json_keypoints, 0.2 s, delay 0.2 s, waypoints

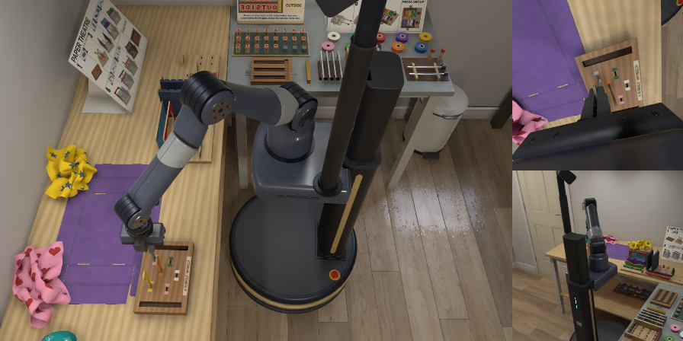R 446 379 117, 2 0 -100, -100 -5 -2, 3. Base. Camera 104 876 1293, 4 -56 -83, -100 -7 0
{"arm": {"points": [444.5, 378.5, 237.2, 457.9, 379.4, 117.4, 434.7, 378.2, 117.0]}, "base": [0.0, 0.0, 0.000]}

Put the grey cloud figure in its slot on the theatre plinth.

{"arm": {"points": [446.1, 379.1, 235.9, 463.3, 379.8, 116.0, 430.1, 378.0, 115.9]}, "base": [0.0, 0.3, 0.000]}
